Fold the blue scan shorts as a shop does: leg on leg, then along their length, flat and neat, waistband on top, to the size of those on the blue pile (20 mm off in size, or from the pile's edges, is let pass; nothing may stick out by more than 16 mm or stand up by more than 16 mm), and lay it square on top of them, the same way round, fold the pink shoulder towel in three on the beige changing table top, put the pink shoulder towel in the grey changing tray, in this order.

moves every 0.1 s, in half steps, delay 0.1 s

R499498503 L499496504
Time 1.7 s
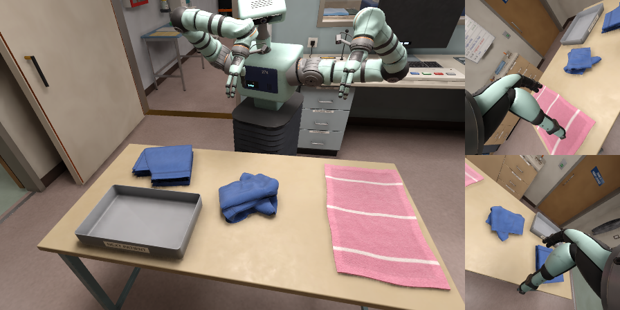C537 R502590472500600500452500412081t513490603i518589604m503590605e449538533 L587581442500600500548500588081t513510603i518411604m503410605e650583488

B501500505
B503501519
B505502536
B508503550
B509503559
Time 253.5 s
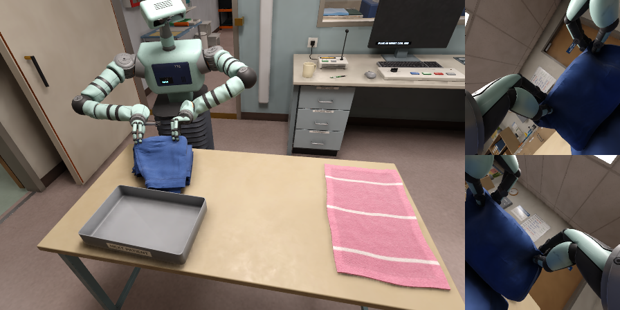C537 R406628450513554417519417448000t517536603i518550607m502546606e323617517 L441628452498555416513583554003t513473604i519457606m504458606e512596521

R498510520496500499500 L500510519496500499500
R499512522 L499512522496500499500
R500512523496502499500 L500514523496500499500
R498514526496502499500 L500514523494500500500e498516501
R498514526496500499500 L500516523494500500500
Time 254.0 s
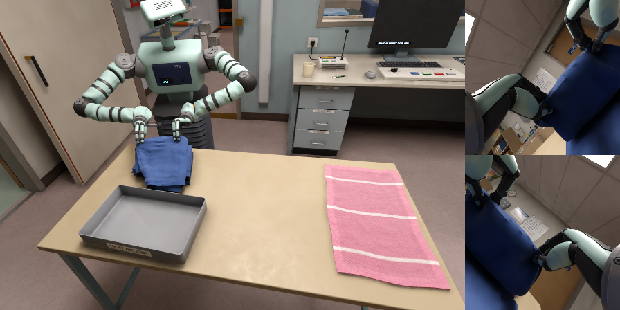C537 R406632455513552415518415451000t517536603i518550607m502547606e323622519 L440631457499552415513585551003t513473604i519457606m504458606e512601522

R498516524496500499500e498510505 L498516524496500499500
R500514523496500499500m503482489 L498514524496500499500
R500512523496500501500 L500514525496500499500
R498514524496500501500 L500514525496500499500
R498514524496500499500 L498516524496500499500
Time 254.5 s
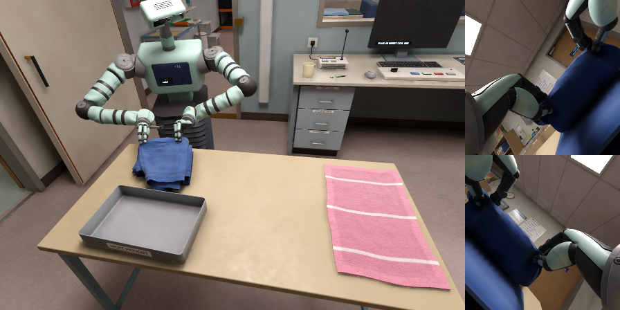C537 R405636461513549414518413454000t517536603i518550607m502547606e322626522 L440636463499548412513587548003t513473604i519457606m504458606e512607522

R498514524496502499500 L498514524496500499500
R499514522496502499500 L499514522496500499500
R498512520496500499500 L500512519496500501500e496514501
R500510517 L500508517496500501500
R498508513498500501500 L499506515
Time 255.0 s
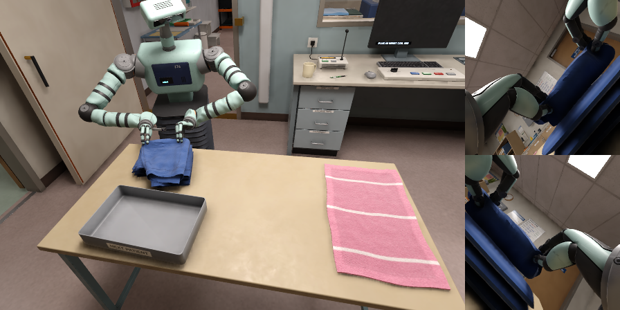C537 R405641467513545412517411457000t517536603i518550607m502547606e321631525 L440641469499545411513589544003t513473604i519457606m504458606e512613524

R499504509 L500504511
R500500506 L501500508
R499498504
hold
L501498502
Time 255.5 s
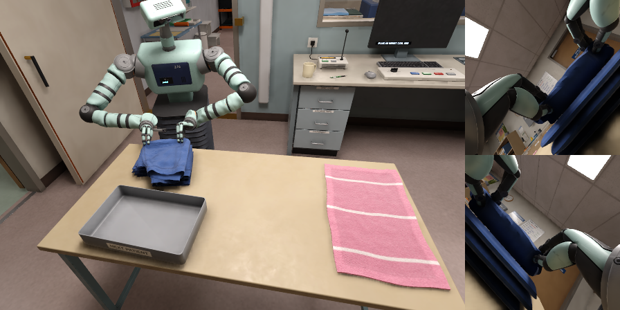C537 R405643468513545411518411458000t517536603i518550607m502547606e321632526 L439642471499544410513589544003t513473604i519457606m504458606e512614524

hold
hold
R499496504 L499498504
R500498506497500499500 L501498508497500499500
R500502511 L500500513
R499504515 L501502515
